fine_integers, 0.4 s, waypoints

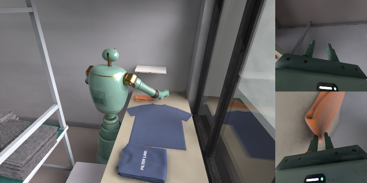R 533 -298 836, 20 82 -54, -20 58 79, 22. L 318 159 813, 31 1 -95, -2 100 0, 39. Base. Camera -1191 -948 1877, 79 40 -47, 46 -89 1
53337,-29846,83611,-1233,25362,13258,2182,31806,15924,81279,-340,28289,59,3937,0,0,0

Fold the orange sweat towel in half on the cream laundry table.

53644,-30616,83799,-1236,25371,13255,2181,31808,15926,81277,-340,28289,60,3938,-14,-6,0
